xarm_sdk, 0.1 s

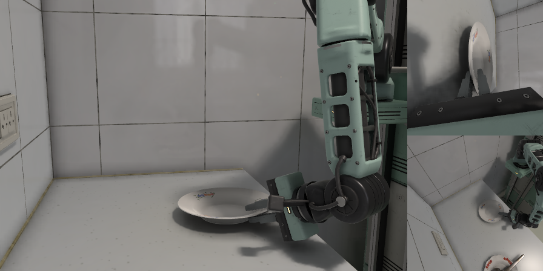R 556 65 830, 46 -79 -40, 20 -35 91, 12. Camera 795 751 1117, -19 -96 -18, -98 20 0
arm.set_servo_cartesian([555.7, 64.5, 830.1, 113.8, 0.1, 29.9])
arm.set_gripper_position(97)

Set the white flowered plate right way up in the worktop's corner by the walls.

arm.set_servo_cartesian([555.7, 64.5, 830.3, 113.8, 0.0, 29.9])
arm.set_gripper_position(3)
